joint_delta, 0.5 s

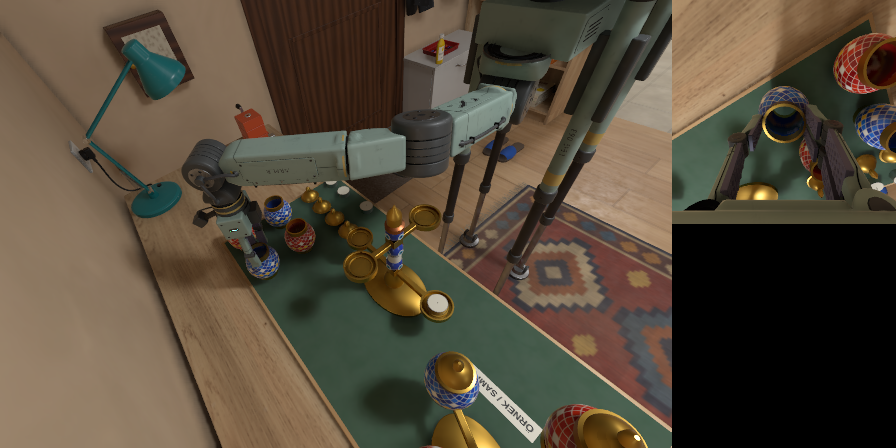R joints -13 104 99 58 74 90 -11, 860 -181 118, 0 1 -100, -54 -84 -1, 52. Torso joints 612. Base. Camera 926 312 664, -34 -57 -75, -76 63 -14

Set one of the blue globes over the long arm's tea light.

R375529476531486525588495 B500500500
